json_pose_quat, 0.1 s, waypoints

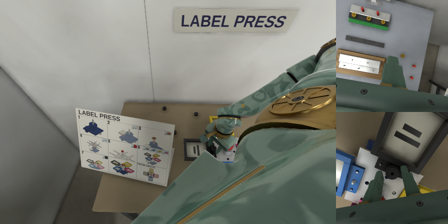R 174 -418 127, 1 0 -100, 99 -10 1, 35. L 301 518 423, 30 30 -90, 71 -70 1, 0. Base. Head -43 49. Camera 79 -53 731, 48 -45 -76, -68 -73 0
{"right": {"position": [0.174, -0.418, 0.127], "rotation": [0.002, 0.742, 0.671, 0.004], "gripper": 0.035}, "left": {"position": [0.301, 0.518, 0.423], "rotation": [0.082, -0.900, -0.378, -0.204], "gripper": 0.000}, "base": [0.000, 0.000, 0.000], "head": [-0.748, 0.857]}

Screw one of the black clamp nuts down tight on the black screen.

{"right": {"position": [0.175, -0.418, 0.127], "rotation": [0.001, 0.557, 0.831, 0.002]}, "left": {"position": [0.302, 0.518, 0.422], "rotation": [0.083, -0.901, -0.374, -0.202]}, "head": [-0.747, 0.857]}
